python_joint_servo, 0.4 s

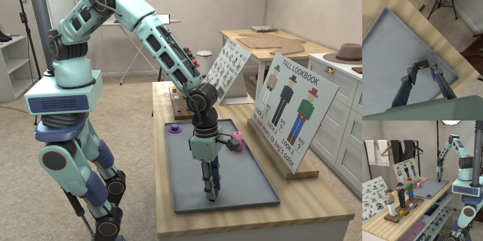R joints 53 58 14 83 -19 33 1, 476 -415 40, 12 -7 -99, -53 -85 0, 35. Torso joints 419. Base. Camera 319 -1039 586, 9 89 -45, 99 -11 -2
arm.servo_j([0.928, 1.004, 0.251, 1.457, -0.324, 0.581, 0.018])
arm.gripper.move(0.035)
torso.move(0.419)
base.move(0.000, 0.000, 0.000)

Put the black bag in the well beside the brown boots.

arm.servo_j([0.935, 0.956, 0.261, 1.473, -0.313, 0.613, 0.013])
arm.gripper.move(0.027)
